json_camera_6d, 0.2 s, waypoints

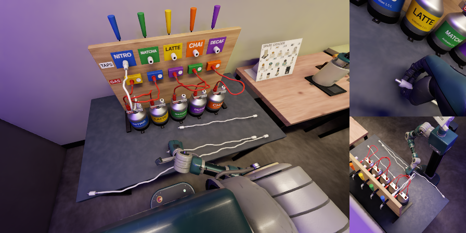R -22 211 709, -14 55 83, -15 -84 53, 11, tips 14 34 124, 22 60 125, 5 60 124, -10 40 60, -21 40 54. Base. Head -16 56. Camera 721, 0 -56 -83
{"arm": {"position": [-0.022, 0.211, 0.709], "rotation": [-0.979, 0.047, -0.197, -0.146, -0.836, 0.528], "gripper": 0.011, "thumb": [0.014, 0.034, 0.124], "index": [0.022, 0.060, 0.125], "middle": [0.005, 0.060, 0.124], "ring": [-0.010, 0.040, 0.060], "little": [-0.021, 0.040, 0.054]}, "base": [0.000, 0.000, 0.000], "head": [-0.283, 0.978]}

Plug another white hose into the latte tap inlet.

{"arm": {"position": [-0.022, 0.212, 0.710], "rotation": [-0.980, 0.047, -0.195, -0.145, -0.836, 0.529], "gripper": 0.000, "thumb": [0.019, 0.066, 0.109], "index": [0.021, 0.041, 0.117], "middle": [0.005, 0.045, 0.117], "ring": [-0.010, 0.041, 0.058], "little": [-0.021, 0.040, 0.053]}, "base": [0.000, 0.000, 0.000], "head": [-0.283, 0.977]}
